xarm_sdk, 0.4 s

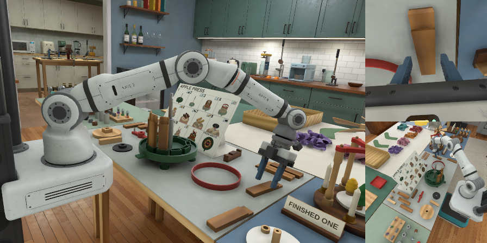R 565 -410 36, -34 4 -94, -13 -99 0, 52. Base. Camera -151 -797 428, 63 73 -26, 77 -63 7
arm.set_servo_cartesian([565.4, -410.4, 35.7, 179.9, 19.8, -7.4])
arm.set_gripper_position(401)
base.move(0.0, 0.0, 0.0)

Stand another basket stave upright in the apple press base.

arm.set_servo_cartesian([562.3, -409.6, 16.9, 179.6, 19.4, -7.5])
arm.set_gripper_position(192)
base.move(-0.1, 0.0, 0.0)
